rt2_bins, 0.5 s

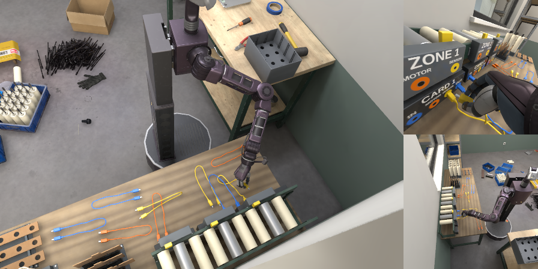R 185 -634 882, 20 -38 -90, -88 -47 0, 10, tips 12 28 104, 19 51 105, 5 51 106, -8 36 47, -18 35 43. Base. Camera -250 -1012 2232, 19 45 -87, 96 -26 8

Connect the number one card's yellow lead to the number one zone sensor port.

0 112 115 147 129 128 69 255 128 128 127 128 128 127 129 129 128 128 128 128 128 128 128 128 128 128
